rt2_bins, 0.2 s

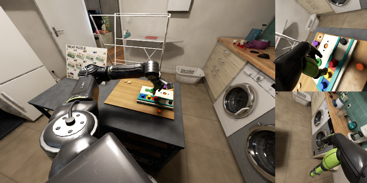R 385 -305 345, 0 0 -100, 100 0 0, 96, tips 15 -12 123, 21 106 124, 4 106 125, -13 107 122, -28 104 102. L 479 283 106, -2 15 -99, -100 6 3, 22, tips 15 -21 124, 15 -73 126, 6 -43 74, -10 -39 64, -21 -39 58. Base. Head 45 42. Camera 80 59 505, 53 53 -67, 71 -71 0

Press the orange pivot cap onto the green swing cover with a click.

0 128 128 128 128 128 128 0 128 128 128 128 128 128 128 128 128 128 128 128 128 128 128 116 112 128 119 128 102 196 128 128 128 128 128 128 128 128 128 128 127 129 128 128 128 128 128 128 128 128
